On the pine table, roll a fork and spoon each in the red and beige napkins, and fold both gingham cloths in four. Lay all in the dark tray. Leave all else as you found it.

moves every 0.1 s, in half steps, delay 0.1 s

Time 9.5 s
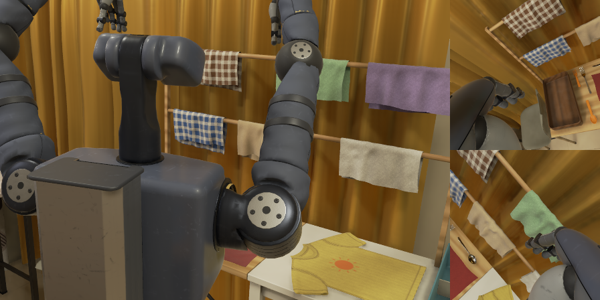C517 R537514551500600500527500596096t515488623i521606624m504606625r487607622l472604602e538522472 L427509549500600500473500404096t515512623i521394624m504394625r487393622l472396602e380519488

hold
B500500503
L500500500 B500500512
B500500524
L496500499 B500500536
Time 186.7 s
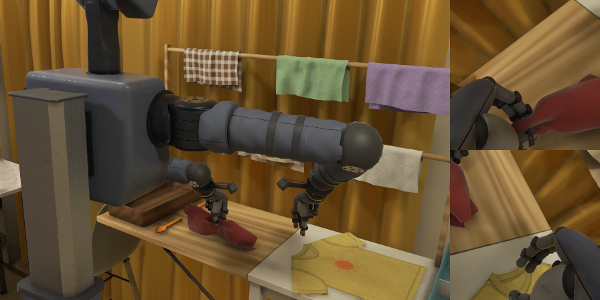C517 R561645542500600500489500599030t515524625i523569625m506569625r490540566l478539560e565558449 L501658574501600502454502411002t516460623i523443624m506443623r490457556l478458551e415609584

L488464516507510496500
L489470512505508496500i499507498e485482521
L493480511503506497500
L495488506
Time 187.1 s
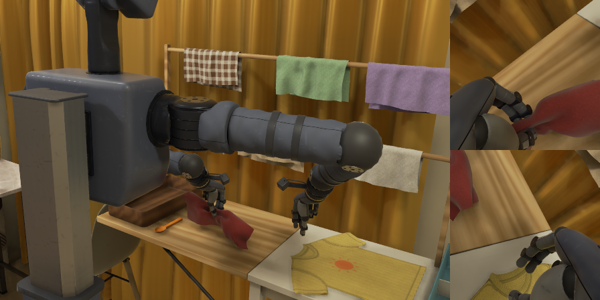C517 R561645542500600500489500599030t515524625i523569625m506569625r490540566l478539560e565558449 L499651577504600507448508415002t516460623i523443625m506443623r490457556l478458551e411605589

Lt501488496
hold
Li499507497
Li499508497m500506498
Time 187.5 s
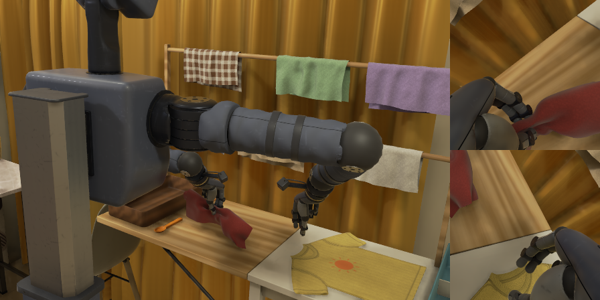C517 R561645542500600500489500599030t515524625i523569625m506569625r490540566l478539560e565558449 L498650578504600507448508415002t516460623i523443625m506443623r490457556l478458551e410604590

L500500500502500499500
hold
Lt501487495
hold
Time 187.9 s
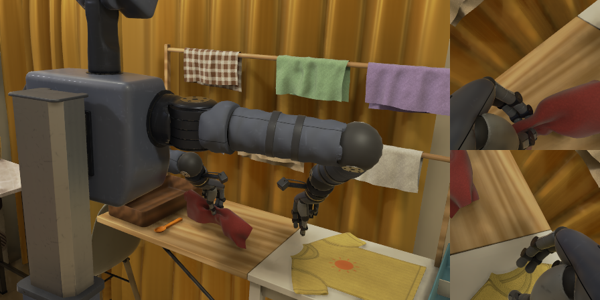C517 R561645542500600500489500599030t515524625i523569625m506569625r490540566l478539560e565558449 L498650578505600508448509415002t516460623i524444625m506444624r490457556l478458551e410604590

hold
hold
hold
hold
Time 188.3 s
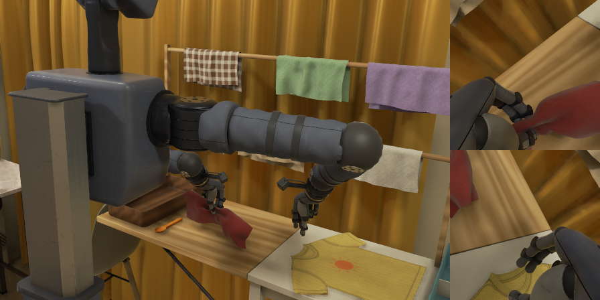C517 R561645542500600500489500599030t515524625i523569625m506569625r490540566l478539560e565558449 L498650578505600508448509415002t516460623i524444625m506444624r490457556l478458551e410604590

hold
hold
hold
L496496501500502500500
L493492506499506498500
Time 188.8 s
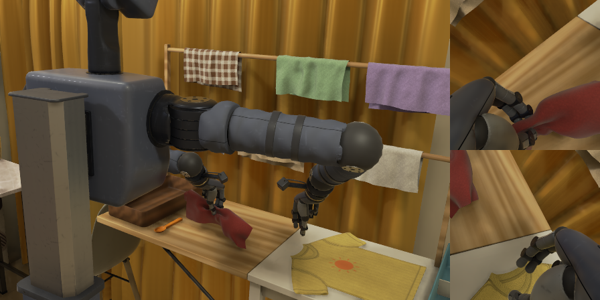C517 R561645542500600500489500599030t515524625i523569625m506569625r490540566l478539560e565558449 L498650578504600508448509415002t516460623i524444625m506444624r490457556l478458551e410604590

L489488512499508498500
L484484515499512496500
L480480517499516496500
L475478522499518496500
